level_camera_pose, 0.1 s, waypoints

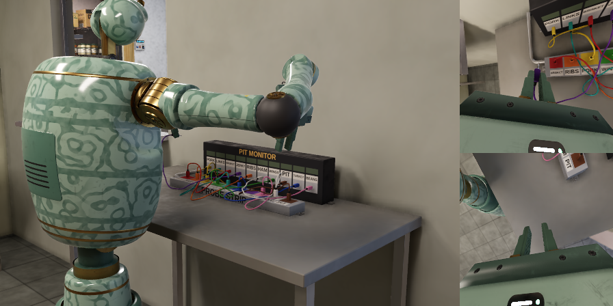R 146 228 1381, -17 96 24, 83 0 56, 23. L -212 277 1985, 11 83 54, 43 45 -78, 11. Base. Camera 1311, 0 18 98, 100 0 0
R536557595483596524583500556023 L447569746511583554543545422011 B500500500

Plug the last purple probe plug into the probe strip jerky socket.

R537557596484596525582499557023 L456568737518581555515553417000
